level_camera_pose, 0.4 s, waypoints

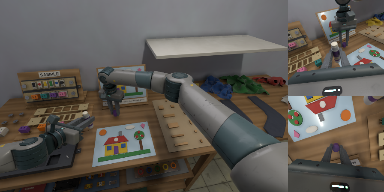R -175 565 530, 0 100 0, -96 0 27, 28. L -270 473 404, 24 43 87, 96 0 -26, 27. Base. Head -12 39. Camera 1405, 0 63 77, 100 0 0
R456641382500600500404500527028 L433618351524543587596500474027 B500500500 E500500

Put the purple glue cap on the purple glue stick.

R456618388500600500404500527000 L449618365525542587596500473000
